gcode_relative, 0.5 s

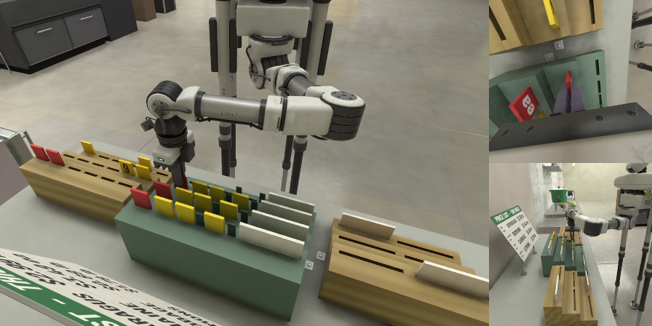R 572 -225 115, 0 0 -100, -95 31 0, 5. Base. Camera 1110 -39 623, -77 -3 -64, -5 100 1

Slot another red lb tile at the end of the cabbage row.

G91 G1 X-0.6 Y-0.1 Z-6.8 A0.0 B-0.2 C0.0 S0.0
